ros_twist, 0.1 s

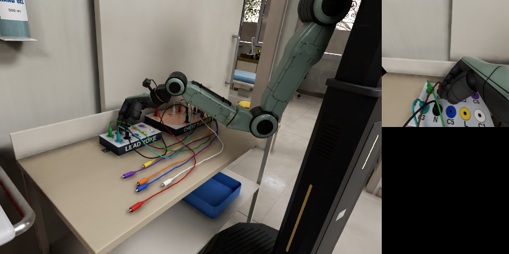R 413 524 65, -8 57 -82, 99 15 0, 2, tips 21 41 148, 22 70 150, 8 54 76, -13 52 68. Base. Camera -378 748 424, 76 -51 -40, -52 -85 9

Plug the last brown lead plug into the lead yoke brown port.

twist: {linear: {x: -0.013, y: -0.067, z: 0.088}, angular: {x: -0.15, y: -0.09, z: 0.45}}
gripper: {position: 0.009}
thumb: {thumb_x: 0.000, thumb_y: 0.000, thumb_z: 0.000}
index: {index_x: 0.000, index_y: 0.013, index_z: -0.003}
middle: {middle_x: 0.001, middle_y: -0.006, middle_z: 0.045}
ring: {ring_x: 0.000, ring_y: -0.005, ring_z: 0.030}
cmd_vel: {linear: {x: 0.000, y: 0.000}, angular: {z: 0.00}}
